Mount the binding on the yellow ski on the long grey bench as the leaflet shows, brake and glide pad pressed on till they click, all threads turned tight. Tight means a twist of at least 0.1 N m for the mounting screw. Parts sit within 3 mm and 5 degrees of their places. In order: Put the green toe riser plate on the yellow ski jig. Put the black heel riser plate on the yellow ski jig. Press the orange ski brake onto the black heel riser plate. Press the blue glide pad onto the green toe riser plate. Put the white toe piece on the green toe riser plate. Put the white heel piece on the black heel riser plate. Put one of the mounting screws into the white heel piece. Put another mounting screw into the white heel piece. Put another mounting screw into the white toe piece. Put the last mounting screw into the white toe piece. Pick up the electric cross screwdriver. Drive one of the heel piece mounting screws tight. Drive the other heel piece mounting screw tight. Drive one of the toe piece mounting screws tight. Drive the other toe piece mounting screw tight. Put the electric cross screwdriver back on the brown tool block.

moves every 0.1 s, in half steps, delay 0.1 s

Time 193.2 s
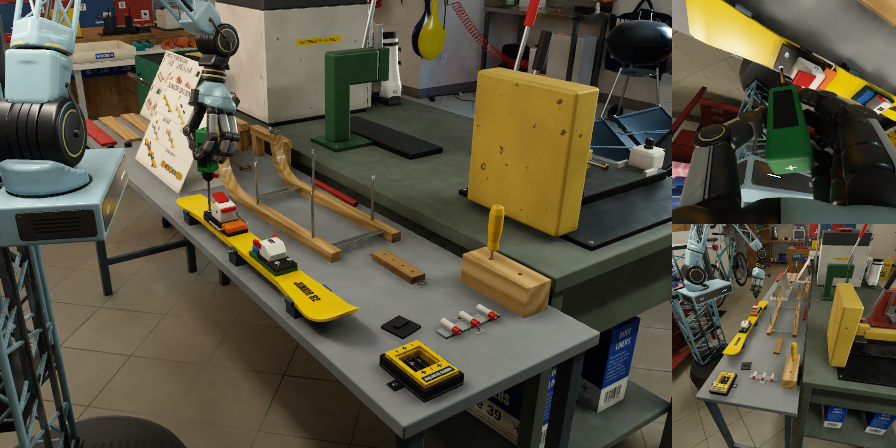C524 R421623648487595472581495442037t500472674i530526678m500532677r470502674e369473616

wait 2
R497494497
R499474499
R501442501
R505408507500504500500t500522492i500485495m500483496r500496498
R516394509e487474444
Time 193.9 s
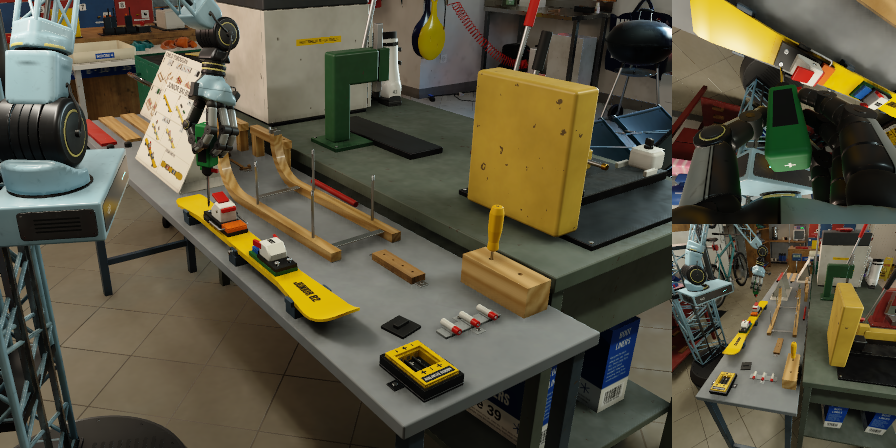C524 R421616649486595472581494441037t500472675i530526678m500532678r470501674e369472612

R531398507
R552408499
R571422479499502499500
R583450457
R587474441
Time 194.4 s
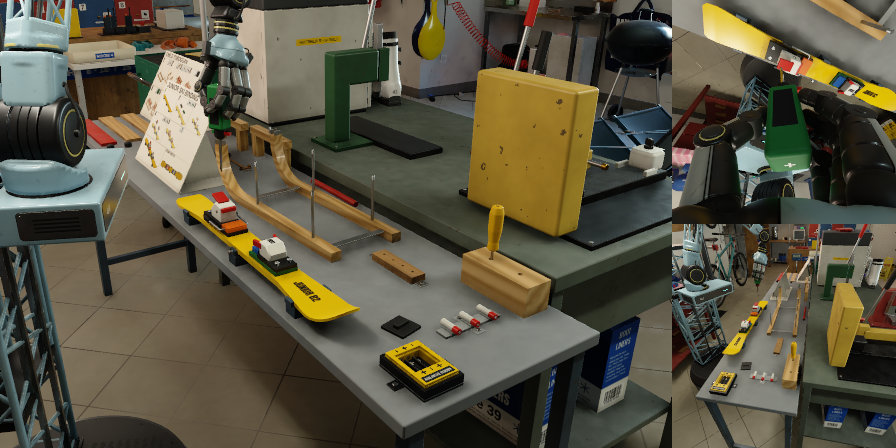C524 R432593647487595473580494440037t500472675i530526678m500532678r470500673e368467600

R584494427500502500500
R580504419
R575510414i500484495m500483496r500498500
R569514411500500497500e523504502
R563518408
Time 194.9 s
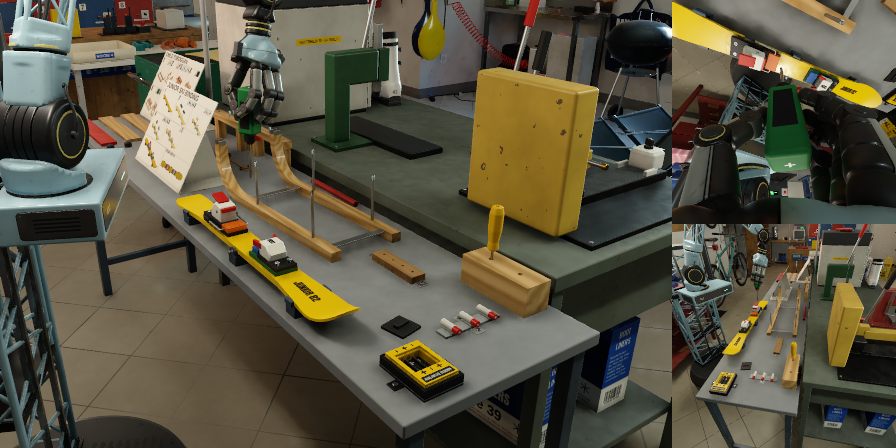C524 R453593628486595473579495439037t500472675i530526678m500532678r470500674e375467599

R557518406498502496500
R554516403
R549516400
R544516396
R541518397500500497500
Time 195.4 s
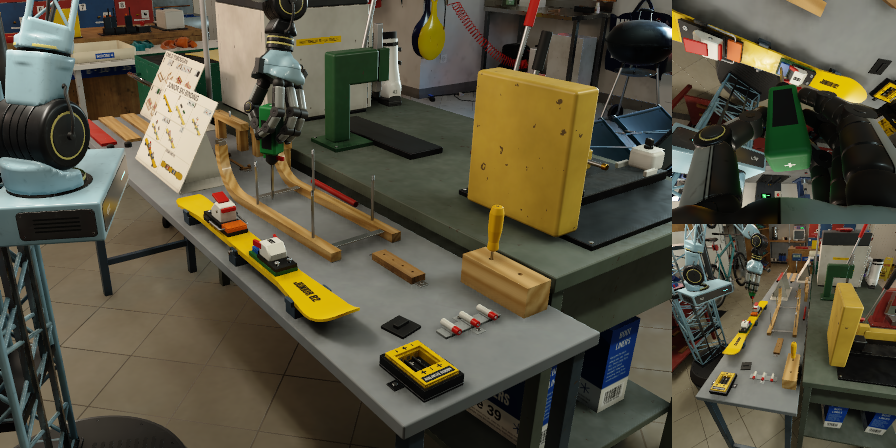C524 R466598604487595473578493438037t500471675i530526678m500532678r470501674e382468598

R534520395
R523524396500502497500
R502536401
R484550411e514502494
R475562439e517508511
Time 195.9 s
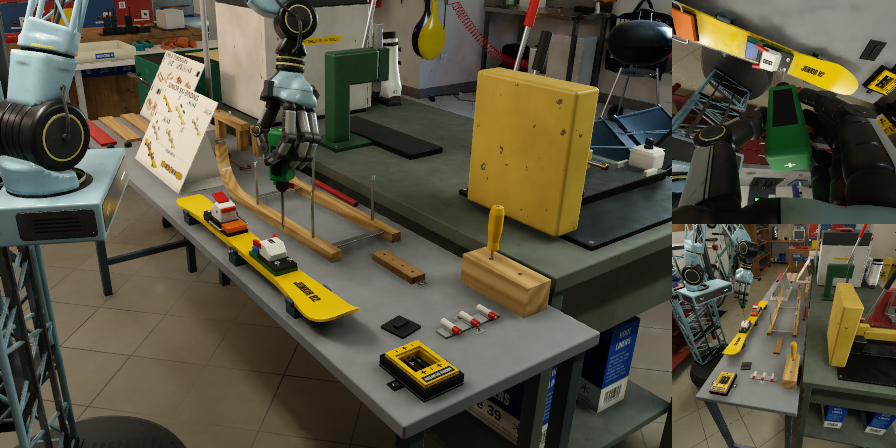C524 R472605578487596474577493437037t500471675i530526678m500532678r470501674e389468594

R480564465
R491542486
R496516496
R499498499500500497500
hold
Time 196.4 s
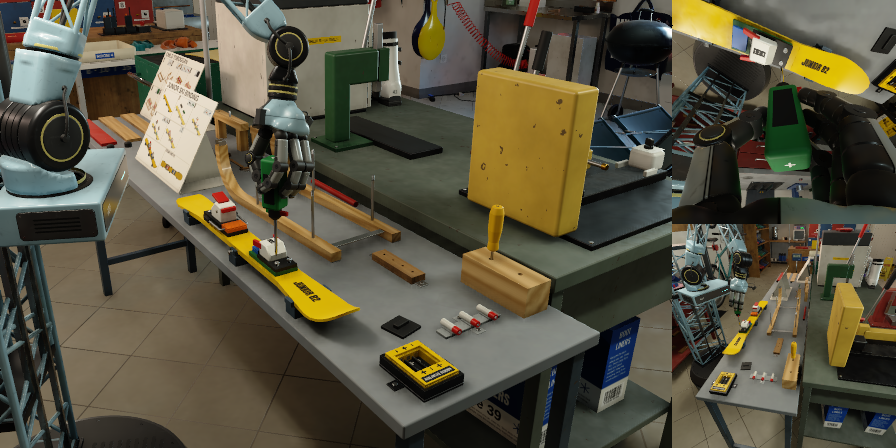C524 R469616571488596474578492437037t500471675i530526678m500532678r470501674e394471597

hold
R501506501
R503516503
R504520501
R503516500
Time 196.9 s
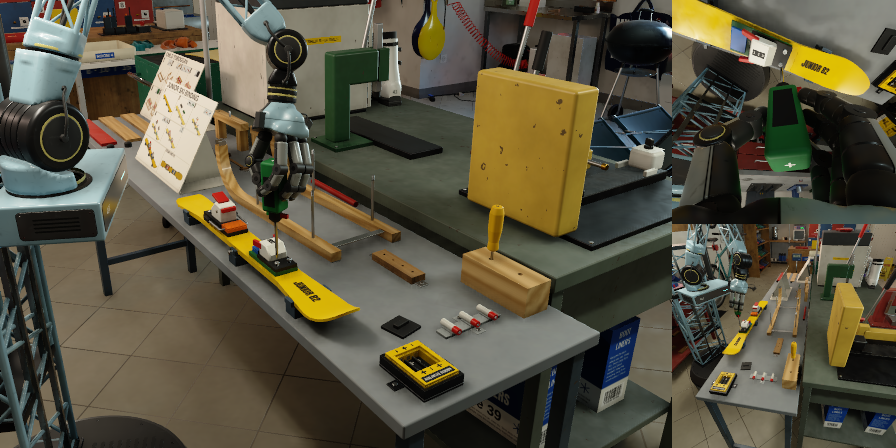C524 R469618571489596473578492437037t500471675i530526678m500532678r470501674e394471598

R500512500
R497512500
R500514500
R499518499501498501500
R499520499r500496498
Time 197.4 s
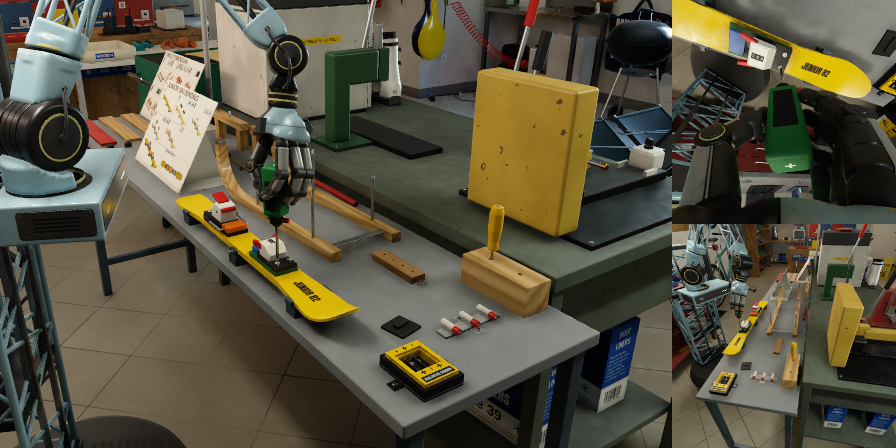C524 R469620571489596473578492437036t500472674i530526678m500532678r470500674e396472600

hold
R499518499
hold
R498518496
hold
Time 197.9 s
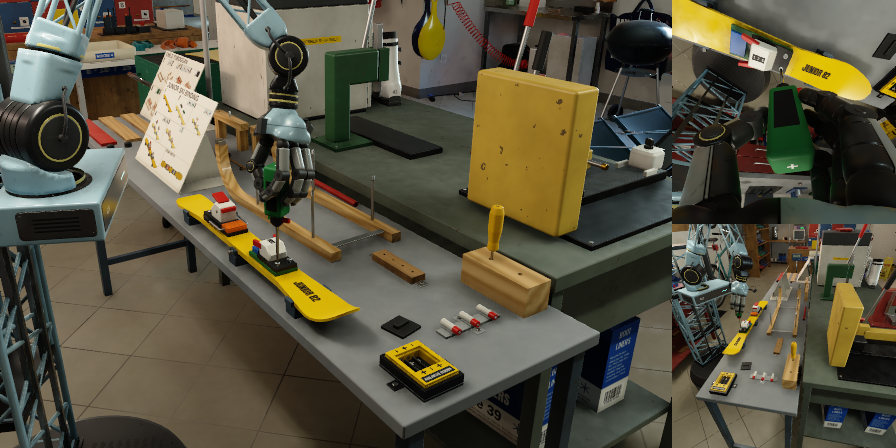C524 R470621572489596474578492438036t500473674i530527678m500533678r470499673e397472600

R497518497
R497518497
R498518496
hold
R497518497
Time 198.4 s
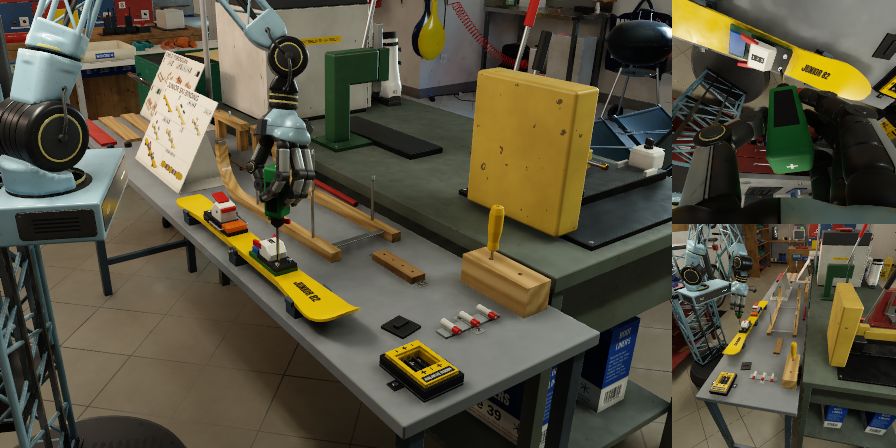C524 R470621571489596474578492438036t500473674i530527678m500533678r470498673e397472600

hold
R498518496
hold
R496518499
R497518500
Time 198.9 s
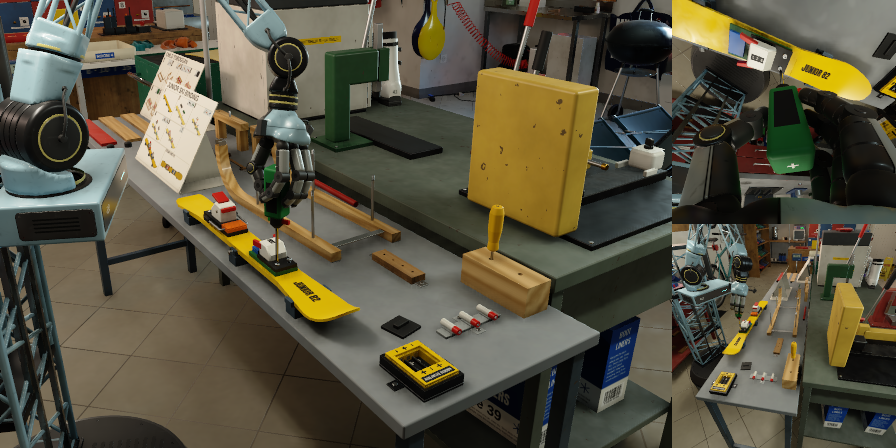C524 R470621571489596474578492438036t500473674i530527678m500533678r470499673e397473600

hold
R497518494
hold
R497518497
hold
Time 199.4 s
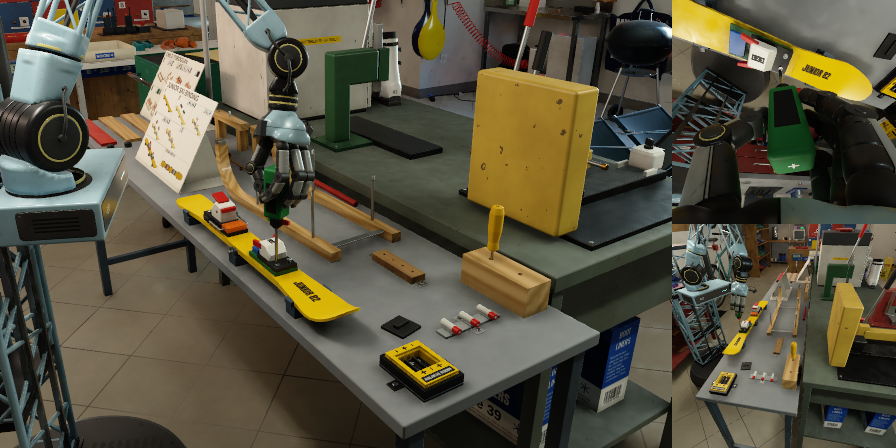C524 R470622572489596474578493438036t500473674i530527678m500533678r470499673e397473600

hold
hold
hold
hold
hold
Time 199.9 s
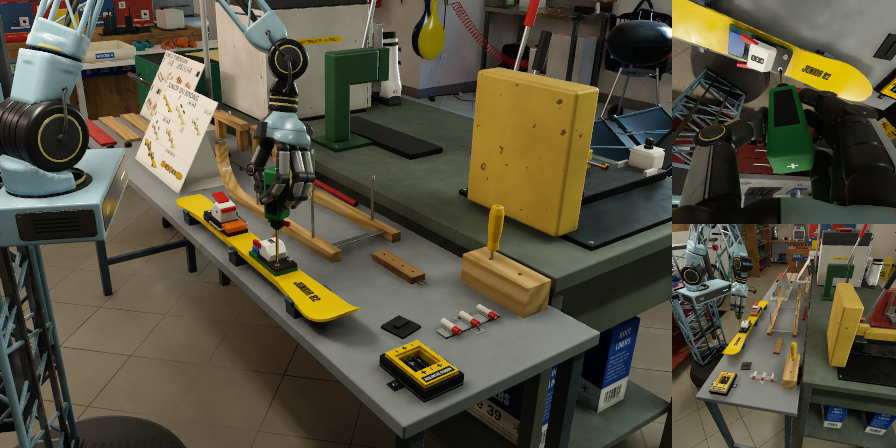C524 R470622571489596474578492438037t500473674i530527678m500533678r470498673e398473600

hold
hold
R497512500
hold
hold
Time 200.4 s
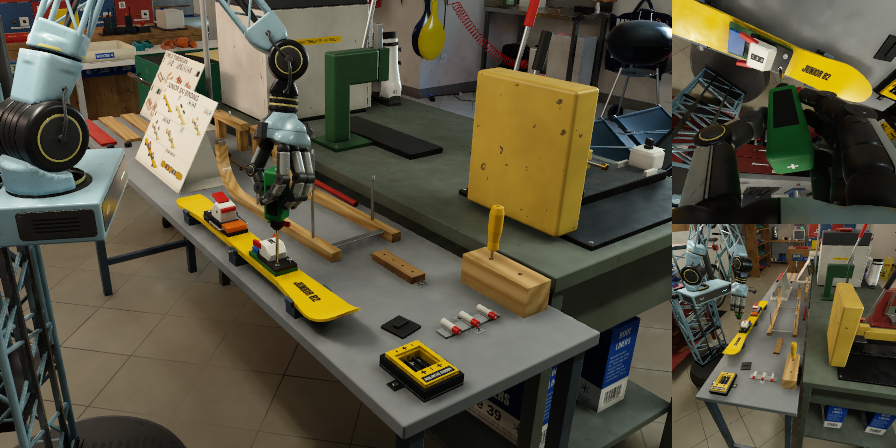C524 R470623571489596474579493439037t500473674i530526678m500533678r470499673e398473600

hold
hold
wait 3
R497494500
R500480500
R509470505499506499500
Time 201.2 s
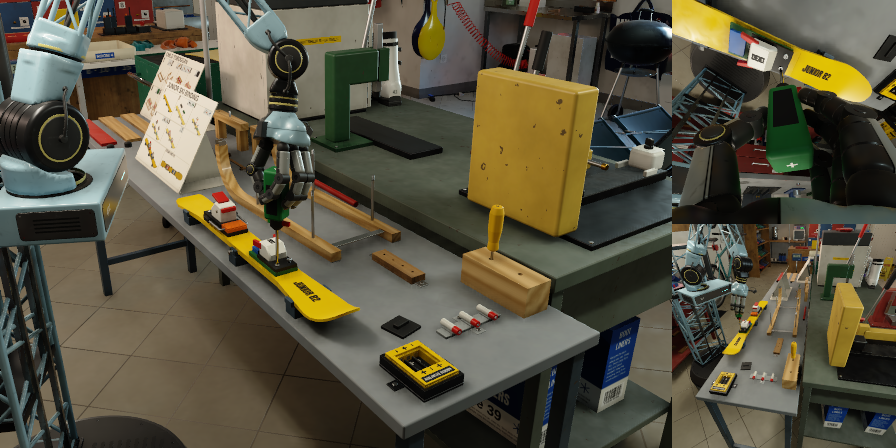C524 R470622571489596474579493439037t500472674i530526678m500533678r470498673e398473600

R520464513498508496500
R531464523500508494500t500524491m500481495r500498500
R528484523501508496500
R520496513
R507498504
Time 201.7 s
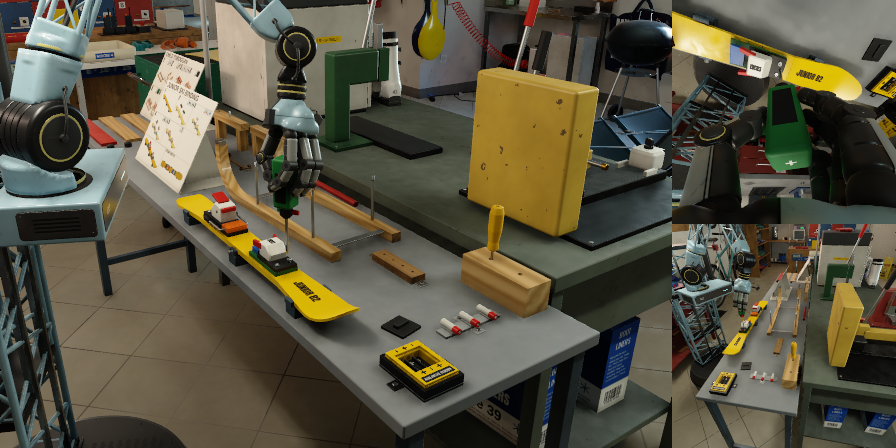C524 R475617575490596475575491435037t500471675i530525678m500532679r470498673e396472600

hold
hold
hold
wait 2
R499498501
hold
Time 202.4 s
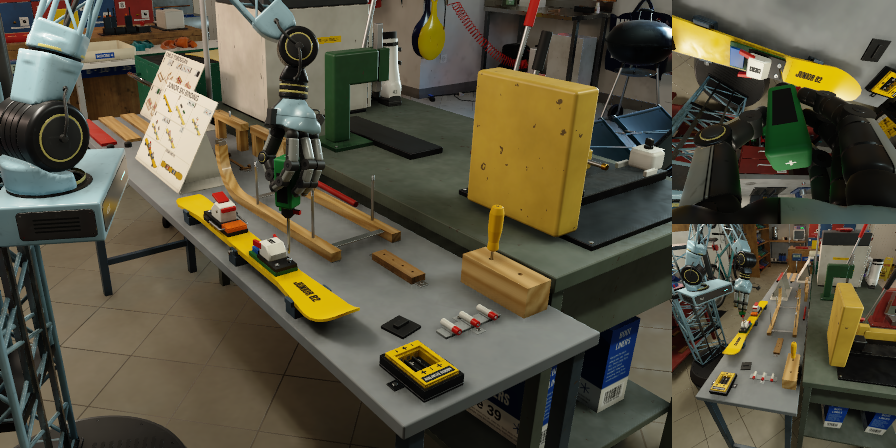C524 R475617575490596475575491435037t500471675i530525678m500532679r470497673e397473601

hold
hold
R500506497500498500500
R501514496501496499500
R501516496
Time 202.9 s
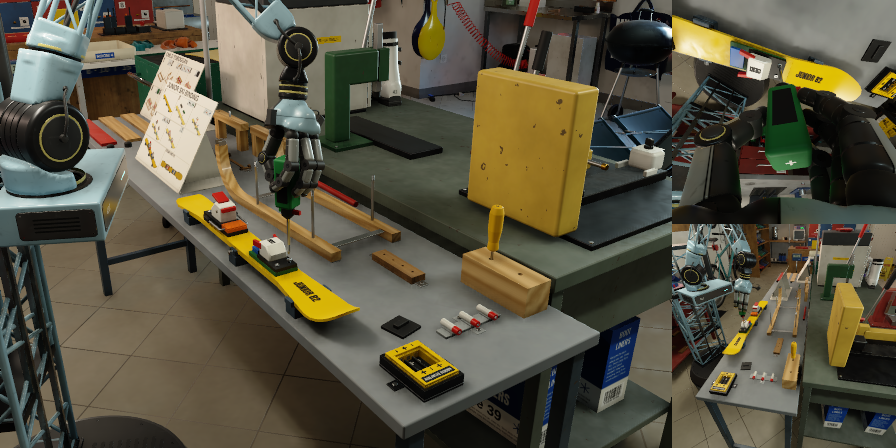C524 R475618575490596475576491435037t500471675i530525678m500532679r470497673e397473601

R501512499
R500512500
R499514501i500484495m500482495r500497498
R500514500
R499514499500500500500
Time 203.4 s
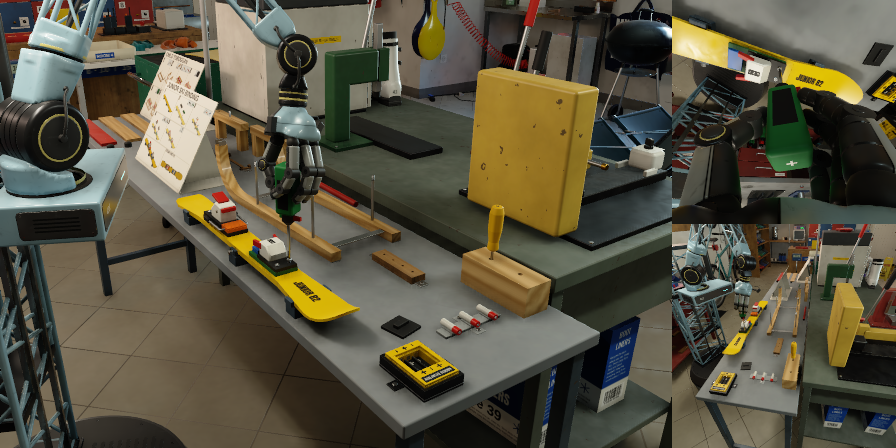C524 R475621575491596475576491436037t500472675i530525678m500532679r470497673e399474602

R500516497
Rr500499500
hold
hold
R499516499
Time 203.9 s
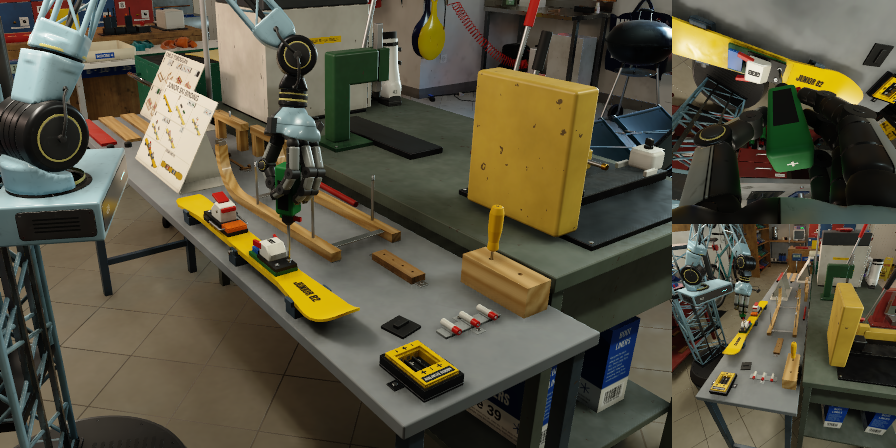C524 R476621575491597476576491436037t500472675i530525678m500532678r470497673e399474602

hold
hold
hold
R499516499
hold
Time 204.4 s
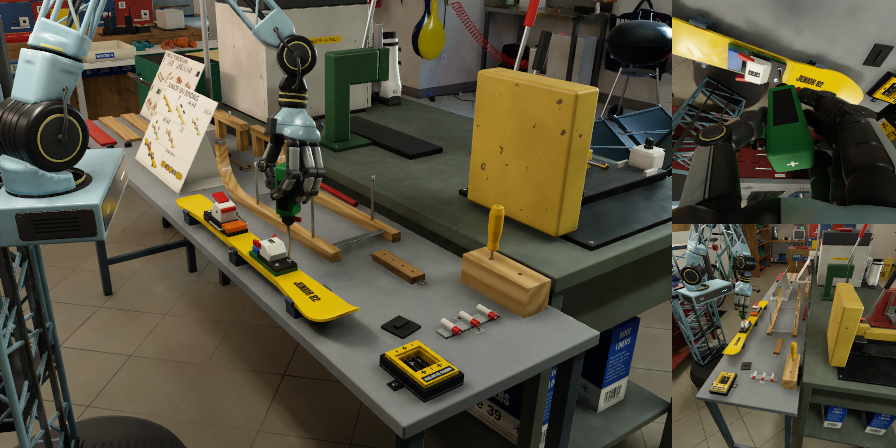C524 R476621575491597476576491436037t500472675i530526678m500532678r470497673e399474602

hold
R500516497
hold
hold
R499516499
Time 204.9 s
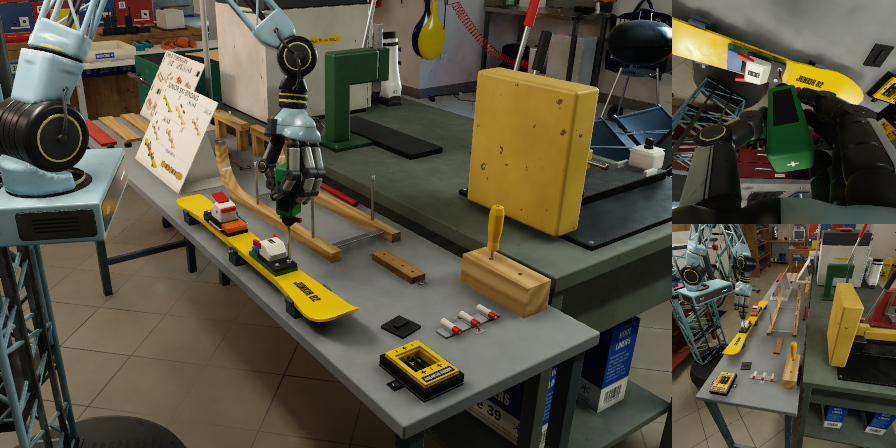C524 R476622575491597476576491436037t500472674i530526678m500532678r470497673e400474602

hold
hold
R500516497
hold
R499516499
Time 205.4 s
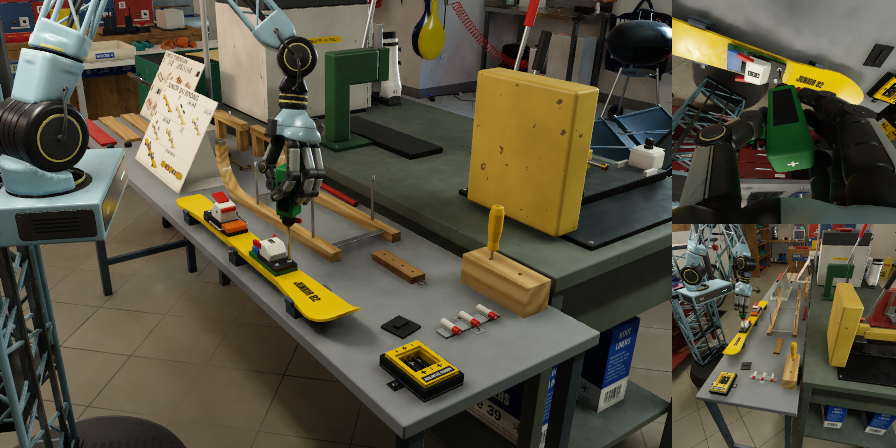C524 R476622575491597476576491436037t500472674i530526678m500532678r470497673e400474602

hold
hold
hold
hold
hold
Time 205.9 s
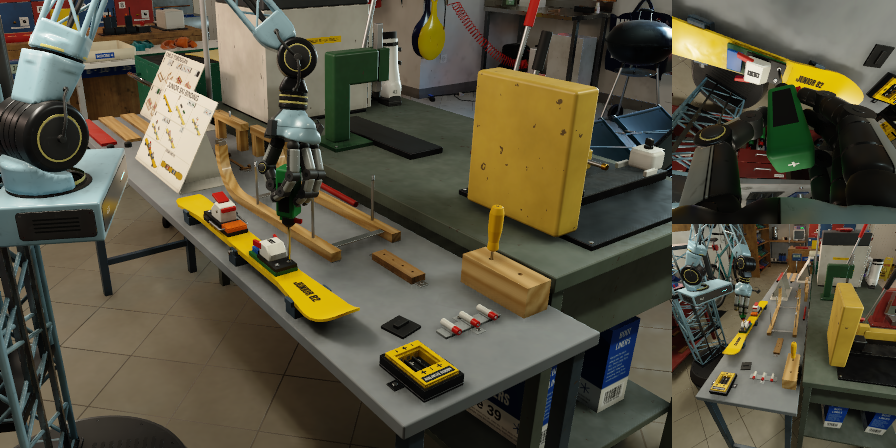C524 R476622575491597476577491437037t500472674i530525678m500533678r470497673e400474602

hold
R499514499
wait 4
R499496499
R501478499
R518460495500498500500
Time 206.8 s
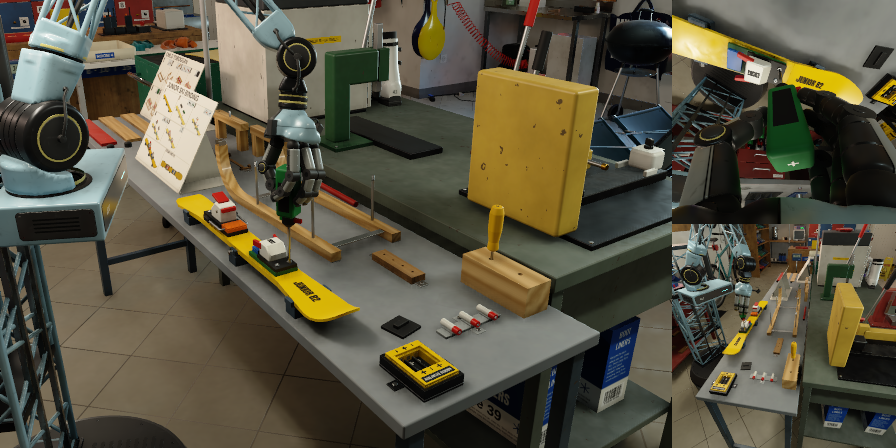C524 R476622575491597475577491437037t500472675i530525678m500533679r470497673e400474602

R539444493499492499500
R572450487499484499500
R596482485500478500500
R614500483500474500500e570536519
R614498480500474500500
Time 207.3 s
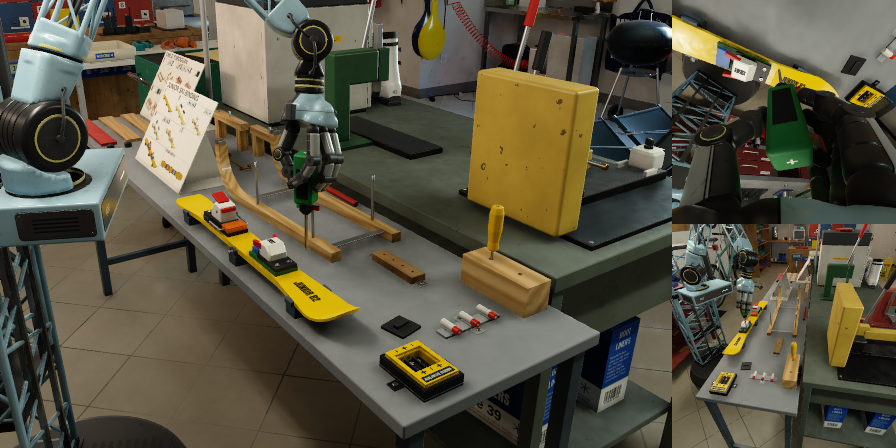C524 R488614573494596474583491445037t500471675i530525679m500532679r470496672e403475600

R611496480500474497500
R611496480500474497500
R611496480500474497500
R611496480500472497500
R613496482500472497500
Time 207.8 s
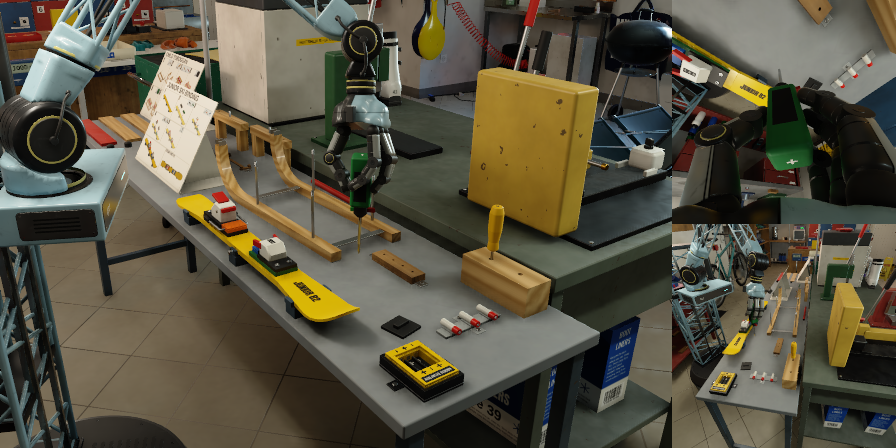C524 R517613568499596473593491465037t500471675i530525679m500532679r470496673e421484601

R613496482501472499500
R613496482501474499500
R613496482501474496500
R611496480501472496500
R611494480501472496500
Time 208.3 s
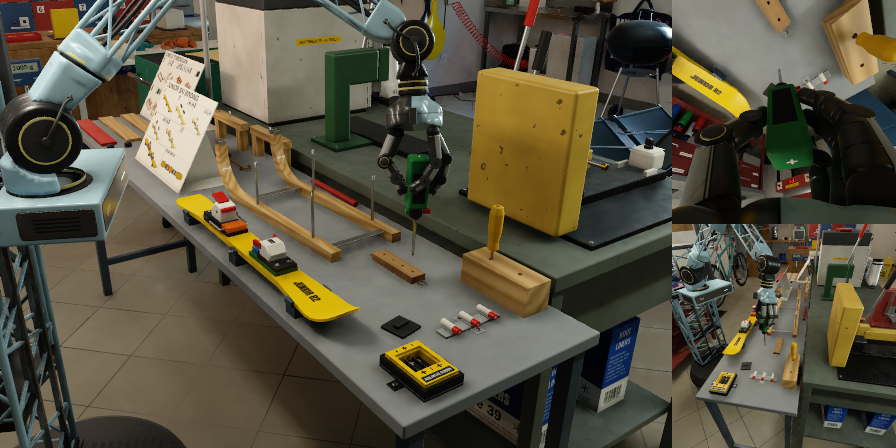C524 R545613563506596474599491488037t500471675i530525679m500532679r470496673e438495596

R612494479500472497500
R613496482501472499500e565562468
R613496482503472497500
R613496482501474496500
R610494479501474496500
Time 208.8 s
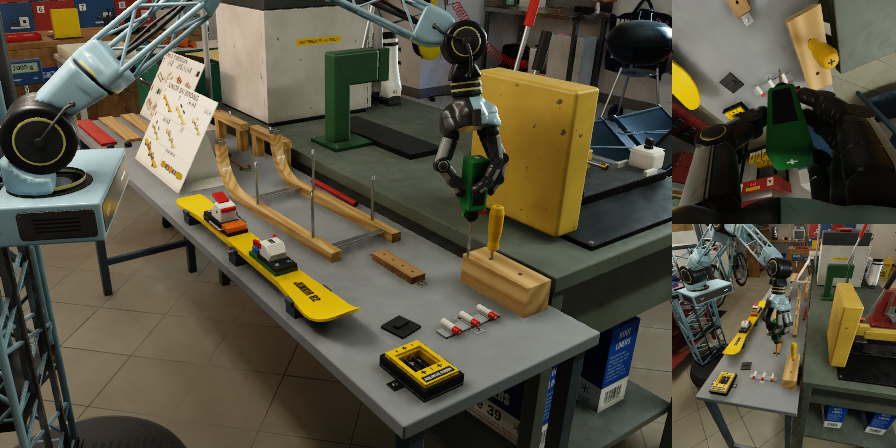C524 R573612558512597477599491512037t500472675i530525679m500532679r470496673e456510587

R604498482500474497500
R586510487500478497500
R563522491500482497500
R535520497
R513506498503496497500
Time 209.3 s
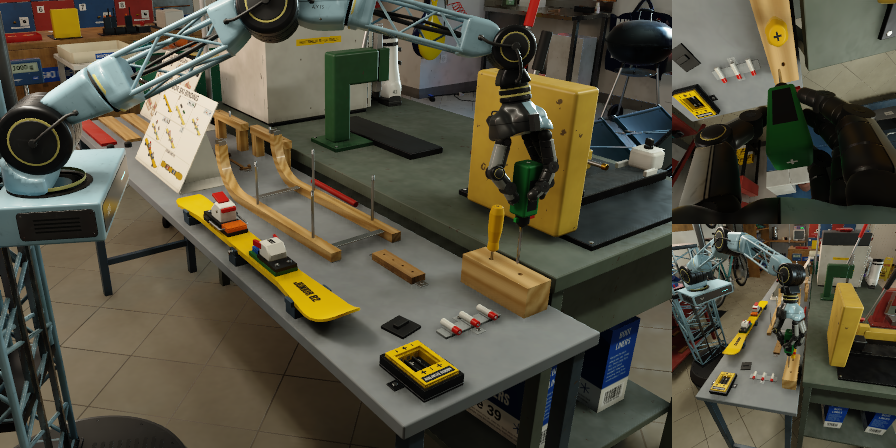C524 R597614554516597480595490531037t500472675i530525679m500532679r470496673e471531577

hold
R499494501
hold
R499504501
R497508506
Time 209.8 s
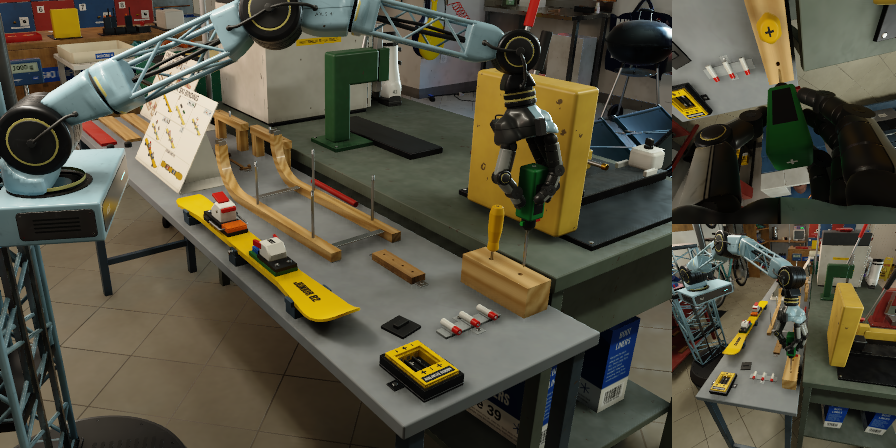C524 R598615554518597481594489533037t500472675i530525679m500532679r470496673e472532575

R496514507497500500500
R497518509
R497516506
R499512501
R499510499
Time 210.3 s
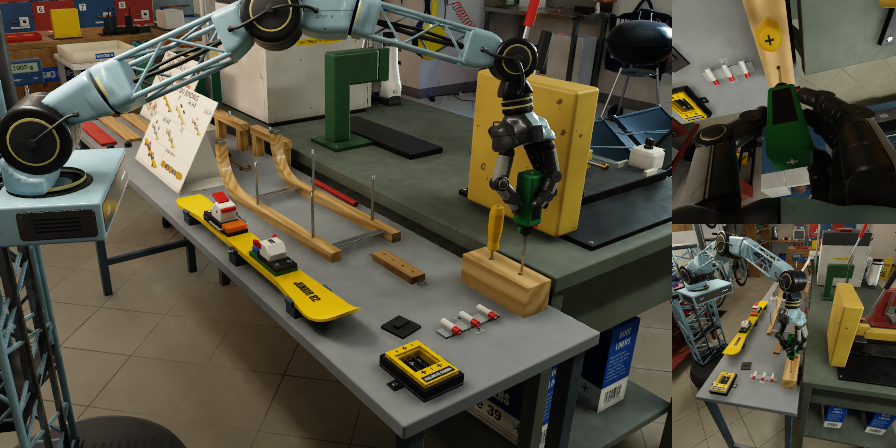C524 R598619556518596480594490533037t500472675i530525679m500532679r470496673e472533577

hold
hold
hold
hold
R500516500
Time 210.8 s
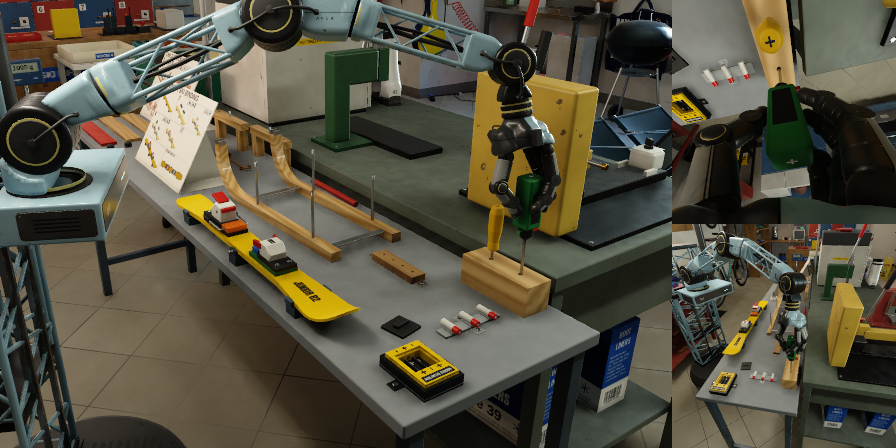C524 R598621555518596480594490533037t500472675i530525679m500532679r470496673e472534577

R500536500
R499550501
R497560500501500501500
R499574499
R503580494
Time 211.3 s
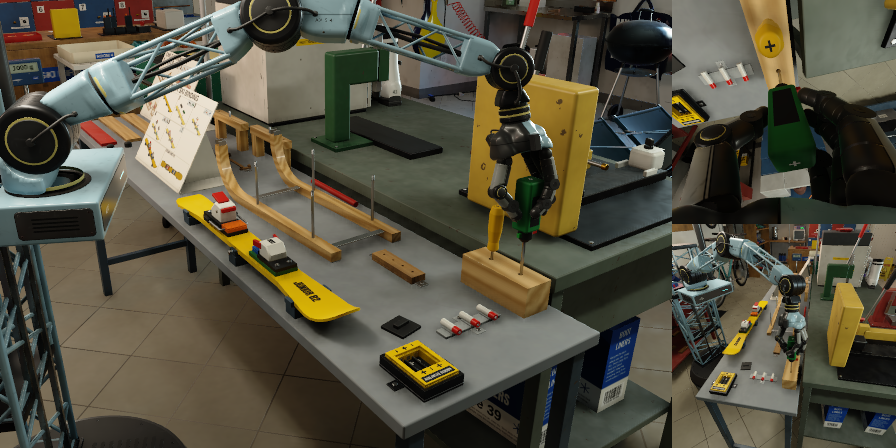C524 R597624556519596480594489533037t500473674i530526679m500533678r470497673e472535577

R501528499
R497504500
R500508500
hold
hold
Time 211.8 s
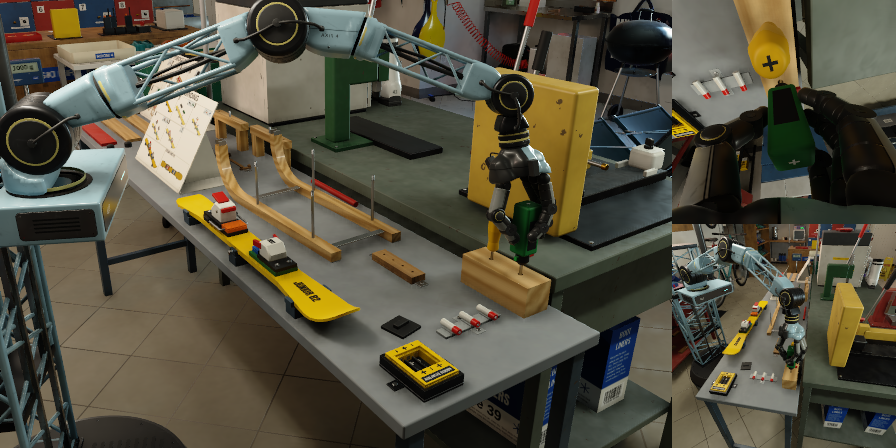C524 R598636555517597481594490533037t500472675i530526679m500533679r470496673e474539577

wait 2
R500498500t500512496i500492498m500490498r500500501
Rt500501500i500499500m500499500r500501500
Rt500499500i500501500m500501500
hold
Rt500500499i500501500m500501500r500501500
Rt500499500m500501500r500502500
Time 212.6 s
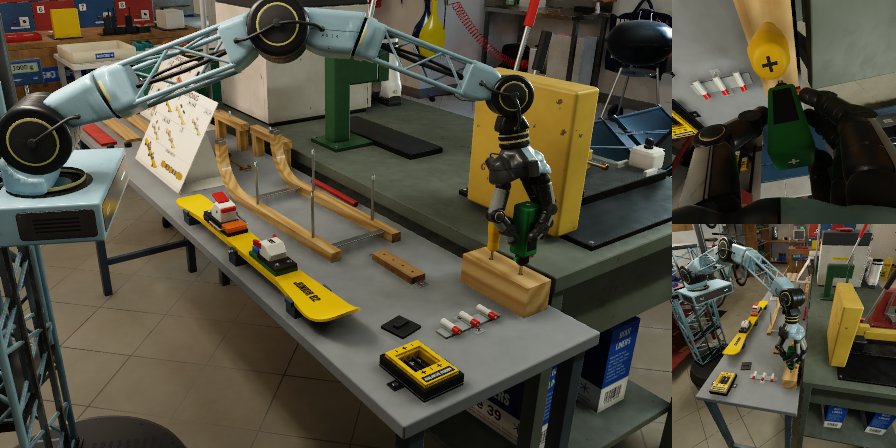C524 R598636555517597481594490533042t500470675i530528679m500535679r470497673e474539577

Rt500496500i500505500m500505500r500507501
Rt500490500i500509499m500508499r500519503
Rt500487500i500510499m500509499r500525504
Rt500486501i500510500m500510500r500528504
Rt500489501i500508500m500508500r500522503
Rt500494501m500505500r500521502
